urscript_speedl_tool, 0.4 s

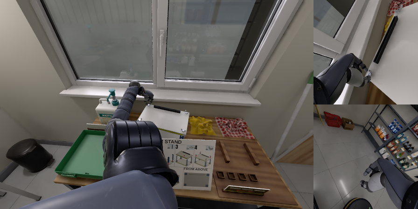R 544 489 -19, 0 100 -1, 43 -1 -90, 7, tips 15 31 125, 16 62 125, 6 44 75, -9 41 66, -21 39 59. L -64 576 726, -7 99 8, -77 0 -63, 5, tips 14 -33 124, 15 -62 125, 6 -43 74, -10 -40 66, -22 -39 59. Base. Head 72 39. Camera 797, 0 63 78, 100 0 0

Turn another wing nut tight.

speedl(in_tool([0.000, 0.000, 0.000, 0.00, 0.00, 0.00]), a=5) # right
rq_move(237) # right
set_thumb([0.000, 0.000, 0.000]) # right
set_index([0.000, 0.000, 0.000]) # right
set_middle([0.000, 0.000, 0.000]) # right
set_ring([0.000, 0.000, 0.000]) # right
set_little([0.000, 0.000, 0.000]) # right
speedl(in_tool([-0.007, 0.001, -0.022, -0.11, 0.23, -2.08]), a=5) # left
rq_move(240) # left
set_thumb([0.002, 0.003, -0.001]) # left
set_index([0.000, 0.000, 0.000]) # left
set_middle([0.000, 0.000, 0.000]) # left
set_ring([0.000, 0.000, 0.000]) # left
set_little([0.000, 0.000, 0.000]) # left
set_base([0.000, 0.000, 0.000])
set_head([0.00, 0.00])
